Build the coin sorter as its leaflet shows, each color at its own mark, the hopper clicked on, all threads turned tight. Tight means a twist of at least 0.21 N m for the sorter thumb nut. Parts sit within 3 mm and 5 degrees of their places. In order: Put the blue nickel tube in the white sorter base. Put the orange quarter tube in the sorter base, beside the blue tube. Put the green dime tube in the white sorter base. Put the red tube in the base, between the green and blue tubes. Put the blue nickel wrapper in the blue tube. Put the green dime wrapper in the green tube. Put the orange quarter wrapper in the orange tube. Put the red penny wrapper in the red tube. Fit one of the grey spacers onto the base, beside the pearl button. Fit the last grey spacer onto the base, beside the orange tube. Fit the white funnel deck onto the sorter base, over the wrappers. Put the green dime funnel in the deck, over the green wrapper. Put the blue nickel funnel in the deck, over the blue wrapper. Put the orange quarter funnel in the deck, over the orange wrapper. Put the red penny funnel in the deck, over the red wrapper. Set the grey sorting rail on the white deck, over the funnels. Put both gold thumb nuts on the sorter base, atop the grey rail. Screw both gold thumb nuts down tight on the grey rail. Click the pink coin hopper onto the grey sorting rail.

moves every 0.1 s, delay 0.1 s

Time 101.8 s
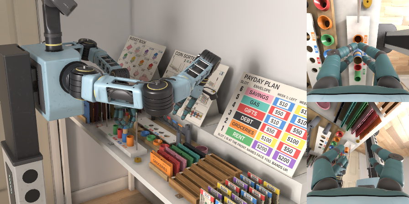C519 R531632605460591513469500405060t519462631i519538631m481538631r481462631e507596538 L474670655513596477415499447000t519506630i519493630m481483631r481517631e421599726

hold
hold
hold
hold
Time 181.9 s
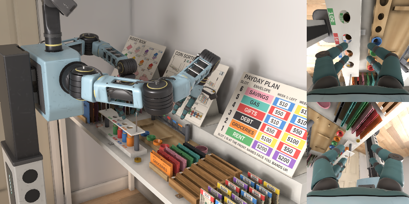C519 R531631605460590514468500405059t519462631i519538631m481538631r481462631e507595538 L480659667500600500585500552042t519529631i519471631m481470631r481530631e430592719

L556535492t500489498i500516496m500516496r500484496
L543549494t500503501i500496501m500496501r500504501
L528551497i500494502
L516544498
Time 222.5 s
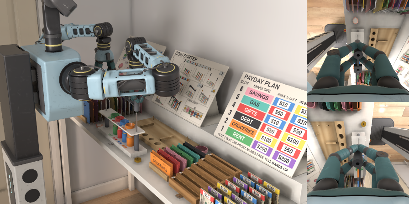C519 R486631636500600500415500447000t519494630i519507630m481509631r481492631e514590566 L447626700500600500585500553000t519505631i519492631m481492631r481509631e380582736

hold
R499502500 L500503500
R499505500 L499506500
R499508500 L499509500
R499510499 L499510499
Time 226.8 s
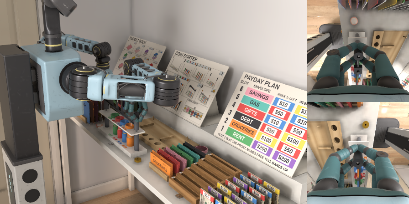C519 R486654636504600500416503447000t519494630i519507630m481509631r481492631e514600566 L446650700503600501585496553000t519505630i519492630m481493631r481509631e378590737

hold
hold
hold
hold
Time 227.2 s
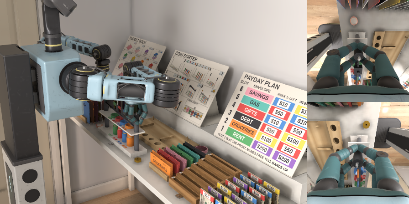C519 R486655636504600501416504447000t519494630i519507630m481509631r481492631e514600565 L446652700504600501585496553000t519505630i519492631m481493631r481509631e378590737

R500501499t500501500i500497499r500504499 Lt500499499i500502499m500504498r500495498
Rt500498500i500501500m500500499r500500499 Lt500503500i500499500m500500499r500499499
Rt500494501i500505501m500504500r500496500 Lt500508500i500495500m500495500r500503499
Rt500494500i500507500m500505500r500495500 Lt500508501i500494501m500494501r500504500
Ri500505500r500495500 Lm500494501r500504500
Rt500498500i500503500r500497500 Lm500497500
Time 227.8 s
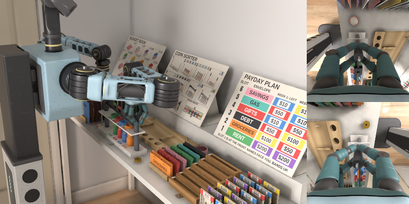C519 R486655636504600501416504447007t519488631i519512631m481512631r481488631e514601565 L446652700504600501585496553009t519513631i519488631m481489631r481512631e378590737

R499497499 L499496499i500499500r500501500
R499492499 L499491499
R499481499 L499480502
R499466499 L498465506500499500500
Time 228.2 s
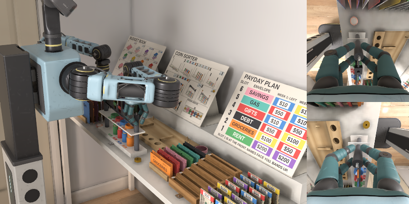C519 R486654636504600501416504447010t519487631i519513631m481514631r481486631e514600565 L446651700504600501585496553012t519514631i519486631m481487631r481514631e378590737

R500458491500498500500t500494500i500506500m500506500r500494500 L496460519500498500500t500506500i500494500m500494500r500506500
R501458476500495501500 L493465537500495501500
R502477464499492502500 L489479553500493501500t500504500
R502505460499492503500 L487493564500492501500i500498500r500502500
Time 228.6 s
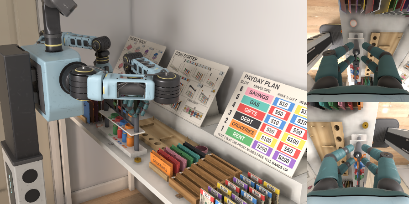C519 R486643633504600501417504444020t519482631i519518631m481518631r481482631e513595560 L445640707504600501583496555021t519519631i519482631m481482631r481518631e371589736

R502534464499493503500 L486503569500492501500
R501553474499495503500e492520468 L486509571500491501500
R501563482e492523479 L486512572500491501500e481506494
R500567487500497501500e493523487 L486513572500491501500e486503496
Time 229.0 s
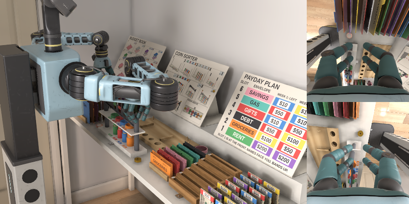C519 R487652623501600501421501439022t519481631i519519631m481520631r481480631e511600549 L441640727503600500578498562023t519519631i519480631m481481631r481519631e363592734

R500568489 L485513572501491501500
R499569490500498500500 L485513572501491501500
R499562491 L485513572501491501500
R499550493 L485513572501491501500
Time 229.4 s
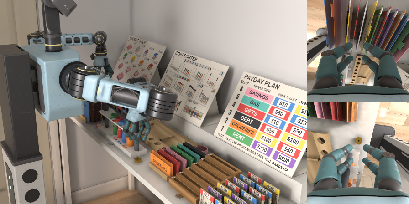C519 R487673620500600500422500437022t519481631i519519631m481520631r481480631e509608547 L437644749502600499572499569023t519519631i519480631m481481631r481519631e361592734

R499535496 L486513572501491501500
L486513572502491501500
L486520568502492501500
L487530561502493501500
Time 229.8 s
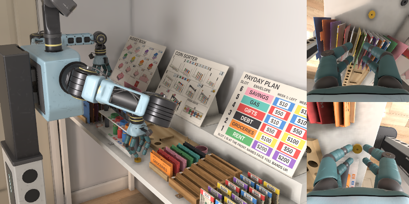C519 R487683619500600500423500437022t519481631i519519631m481520631r481480631e508611547 L432648771501600499565500576023t519519631i519480631m481481631r481519631e365592735

L489544550502494501500
L491556538502495501500
R500500498500499500500 L493564528502496500500
L494569522502497500500e527517502
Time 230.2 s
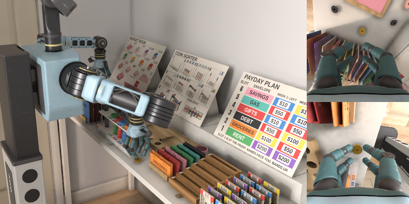C519 R487684619500600500423500437022t519481631i519519631m481520631r481480631e508611547 L429661786500600498560501580023t519519631i519480631m481481631r481519631e373595737

L495564516
L496553511
L498537506
L499521502
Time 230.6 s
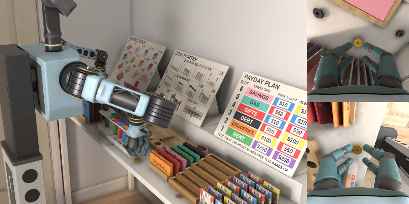C519 R487684619500600500423500436022t519481631i519519631m481520631r481480631e508611547 L428680791500600499559501581023t519519631i519480631m481481631r481519631e381600737

hold
hold
hold
hold
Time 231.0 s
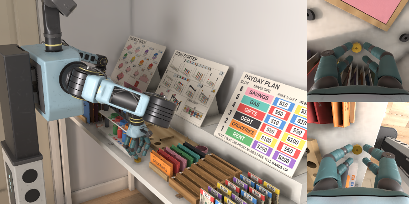C519 R487684619500600500423500436022t519481631i519519631m481520631r481480631e508611547 L428684792500600500559500581023t519519631i519480631m481481631r481519631e382601737

hold
hold
R500507500 L498506497
R500515500 L497513495
R500519500 L498518495
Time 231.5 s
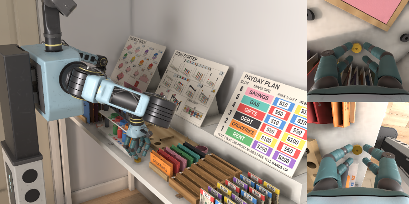C519 R487685619500600500423500436022t519481631i519519631m481520631r481480631e508612547 L428686792500600500559500581023t519519631i519480631m481481631r481519631e381602737

R499518499t500505500i500496500m500496500r500505500 L498518496t500494500i500506500m500505500r500495500
R500513499 L499513497
R500508499t500505500i500496500m500496500 Lt500494500i500506500m500505500r500495500
Rt500505500i500496500m500496500r500505500 Lt500494500i500506500m500505500r500495500
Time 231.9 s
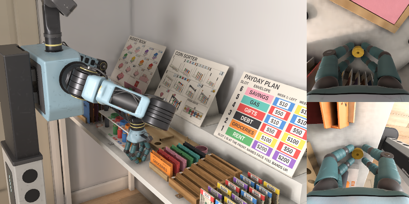C519 R487690619500600500423500436014t519486631i519516631m481516631r481485631e508614548 L427691791500600500559500581012t519514631i519486631m481485631r481515631e382604737

R499502499t500505500i500496500m500496500 L500500499t500494500i500506500m500505500r500495500
Rt500505500i500496500m500496500r500505500 Lt500494500i500506500m500505500r500495500
Rt500505500i500496500m500496500r500505500 Lt500494500i500501500m500505500r500500499
Rt500505500i500496500m500496500r500505500 Lt500498499i500503499m500503499r500497499
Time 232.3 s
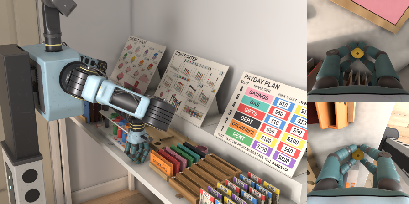C519 R487691619500600500423500436005t519491631i519512631m481512631r481489631e508614548 L427691791500600500559500581001t519507632i519490632m481489631r481512631e383604737

Rt500501499i500498499m500498499r500502499 Lt500494497i500510496m500509496r500490496
Rt500503498i500493497m500493497r500507497 Lt500492496i500515494m500513495r500485495
Rt500506496i500488494m500488494r500511494 Lt500491496i500515493m500513494r500486494
Rt500507496m500487494r500512494 Lr500489495
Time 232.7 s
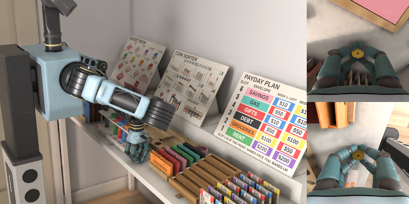C519 R487691619500600500423500436000t519494630i519508630m481510630r481491631e508614548 L427691791500600500559500581000t520504630i519495630m481494630r481506630e383604737

R500499499i500491496r500512494 L499498498
R500494499t499505498i500491496m500492497r500509496 L499493498
R500489499 L499488499
R500489498 L499488499
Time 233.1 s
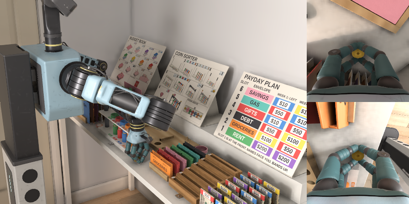C519 R487690619500600500423500436000t519494629i519507629m481507629r481494629e508614548 L427690791500600500559500581000t520504630i519495630m481496629r481505629e382604737

R499492498
hold
hold
hold
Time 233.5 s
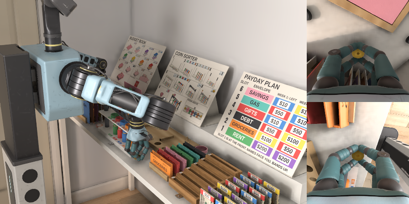C519 R487688619500600500423500436000t519494629i519507629m481507629r481493629e508613548 L427688791500600500559500581000t520504630i519495630m481496629r481505629e381603737

hold
R500485500500499500500 L500485497500499500500
R500469500501496500500 L501469494500498500500
R500449501501493500500e504478497 L501450491500497500500
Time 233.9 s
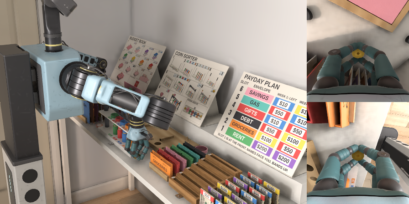C519 R487685619500600500424500435000t519494629i519507629m481507629r481493629e508612547 L428685791500600500558500581000t520504630i519495630m481496629r481505629e380601737

R499436500500490500500e506470497 L501438487500496500500
R499427501500487500500e506467499 L502430484500495500500
R499424501500484500500 L503428481500493500500
R499428503499474500500 L504431473500490501500
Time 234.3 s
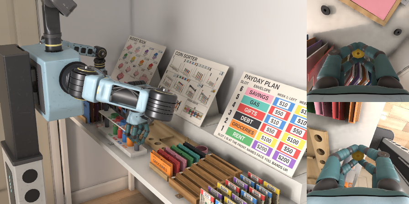C519 R487664620500600501432501427000t519494629i519507629m481507629r481493629e510603546 L428666787500600501554499584000t520504630i519495630m481496629r481505629e372595736

R499436505499463500500 L506437463499486501500
R499450507499452501500 L508450450499482501500
R498463508499446501500 L511461440499478500500
R498473509499442501500 L512470432499475500500
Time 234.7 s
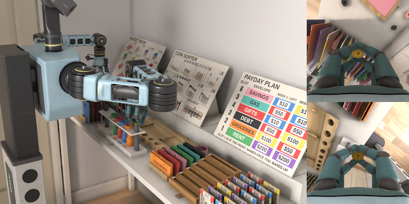C519 R487647622500600501469501405000t519494629i519507629m481507629r481493629e511596549 L431649774500600501539499592000t520504630i519495630m481496629r481505629e365593735

R498480509500440500500 L513475428499474500500
R499483509500440500500 L513477427499474500500
R499484509500440500500 L513478427499473501500
R499485509500440501500e503494513 L513478426498473500500e503498502
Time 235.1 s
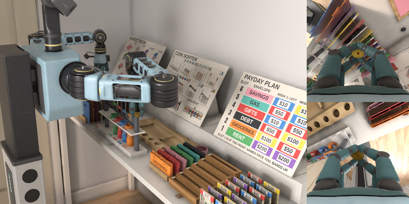C519 R487641625500600500531500405000t519494629i519507629m481507629r481493629e512595553 L436642753500600502513498599000t520504630i519495630m481496629r481505629e361592734

R499485509500439501500 L513478426498473500500
R499485509501439501500 L513479426498473500500e514489503
R498485509501440500500 L512479426499473500500e518486504
R498486509501440500500 L512479426499473501500e525483505
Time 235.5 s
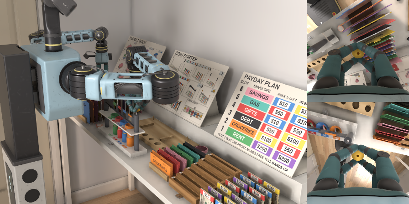C519 R486637628499600499582500442000t519494629i519507629m481507629r481493629e513593557 L440635731501600501485499599000t520504630i519494630m481496629r481505629e364590735

R498486509501440500500 L512479426499473501500e531482505
R499486509500440500500 L512479427498474501500
R499486510500440500500 L512481430498475500500
R498486509500439500500 L509491444498480500500
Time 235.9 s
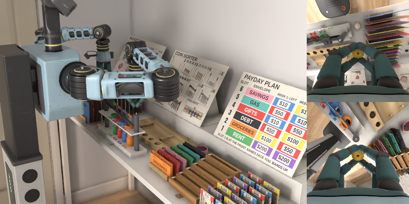C519 R486633631500600499600500502000t519494629i519507629m481507629r481493629e514592562 L444629709500600501458499591000t520504630i519494630m481496629r481505629e374584736

R498486509500439500500e501494513 L506502461499486500500
R498487509500439501500e500486510 L502507478
R498488510500442500500e500487510 L501506489499496500500
R498496508501454500500e500493506
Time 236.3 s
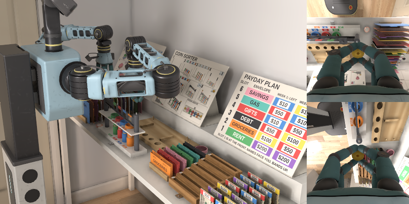C519 R486629634500600499579501561000t519494629i519507629m481507629r481493629e514589566 L446630700500600501448499585000t520504630i519494630m481496628r481505629e380582736

R498504505501468500500
R499508502501482500500
hold
L499499499
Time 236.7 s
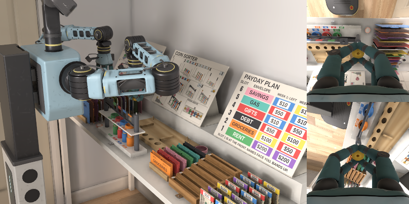C519 R485630636500600500559500581000t519494629i519507629m481507629r481493629e514590567 L446630700500600500447500585000t520504630i519494630m481496629r481506629e380582736

hold
hold
hold
R500507499 L500507499
R500515499 L500515499
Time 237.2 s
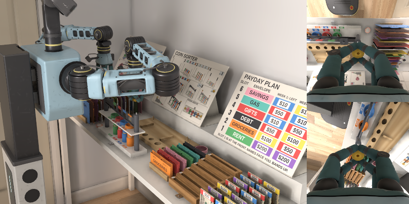C519 R486630636500600500558500581000t519494629i519507629m481507629r481493629e514590566 L446630700500600500447500585000t520504630i519494630m481496629r481506629e380582736

R499524500499500500500 L500523499
R498528500 L499527499
R498526500 L499525500
R499522499 L499522500
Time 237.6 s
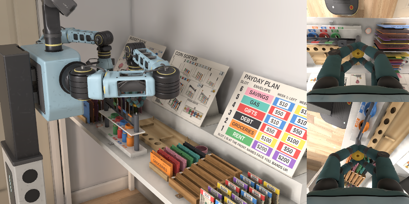C519 R486638636500600499558501581000t519494629i519507629m481507629r481493629e514593567 L446638700499600500447500585000t520504630i519494630m481496629r481506629e380585737

R499517499 L499516499
R499513499 L499513498
R499510499 L499510499
R500508499 L499508499
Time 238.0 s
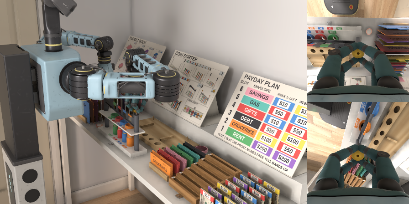C519 R485643636500600499558501581000t519494629i519507629m481507629r481493629e514596566 L446643700500600500447500585000t520504630i519494630m481496629r481506629e380587737

L499505499
hold
R499501499
hold
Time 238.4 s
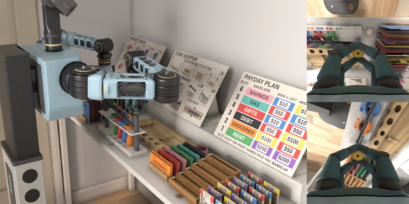C519 R486644636500600499558501581000t519494629i519507629m481507629r481494629e514596566 L446644700500600500447500585000t520503630i519494630m481496629r481506629e380587737

hold
R499500499500522500500t499506498i500490496m500491496r500510496 L499499499500523500500t499493497i500513494m500509496r500489495
R499500499500545500500r500510495 L499499499500545500500e500497500
R499500499500564499500m500490495r500510495 L499499499500565500500
R499500499500572499500t499507497i500490495r500511495 L499499499500573500500i500514493m500510495r500488494
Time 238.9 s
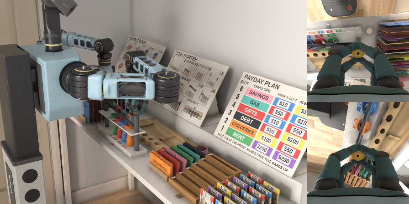C519 R486644636500600499576501564000t519494630i519507629m481507629r481494629e514596566 L446644700500600500470500595000t520502630i519494631m481496629r481506630e380587737

R499500499500575499500e500498500 L499500499500577500500
R499500499500576499500 L499500499500578500500
R499500499500576499500 L499500499500578500500
R499500499500576499500 L499500500500578499500
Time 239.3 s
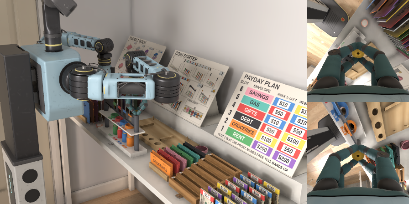C519 R485644636500600499600500492000t519495630i519507629m481507629r481494629e514596566 L446644700499600500547500588000t520502630i519494631m481497629r481506630e380587737

R499500499500577499500 L499499500500578499500e500499499
R499500499500577499500 L499499499500578499500
R499500499500577499500e501497498 L499499499500578500500
R499500499500576499500 L500500499500578500500
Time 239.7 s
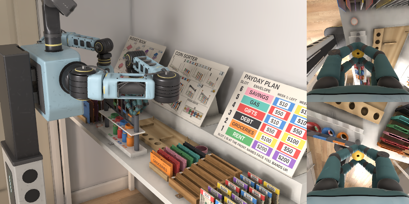C519 R486644636500600499570500429000t519495630i519507629m481507629r481494629e514596566 L446644700500600500594500535000t520502630i519494631m481497629r481506630e380587737

R499500499500576499500 L500500499500578500500
R499500499500576499500 L500500499500578500500
R499500499500577499500 L500499499500578500500e501499500
R499500499500577499500 L500499499500578500500
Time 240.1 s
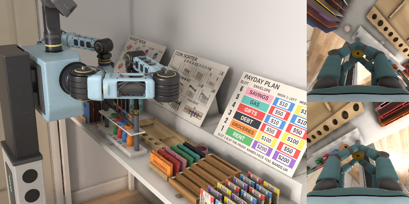C519 R486644636500600500488500401000t519495630i519507629m481507629r481494629e514595566 L446644700500600501584501447000t520502630i519494631m481497629r481506630e380588737

R499501499500577500500 L500499499499578500500
R499501499500576500500 L500500499499578500500
R499500499500576500500 L500500499499578500500
R499500499500576499500 L500500499500578500500e501500500
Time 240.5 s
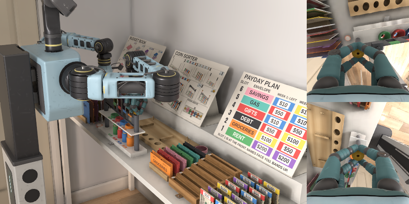C519 R486644636500600499420500440000t519495630i519507629m481507629r481494629e514595566 L446644700500600500518500402000t520502630i519494631m481497629r481506630e380589737

R499500499500577499500 L500500498500578500500
R499501499500577499500r500510495e501497501 L499499498500578500500
R499501499500577499500t499502498i500495497m500495497r500505497 L499500498500578500500
R499500499500573499500t499493500i500505500m500505500r500494500 L499500498500578501500
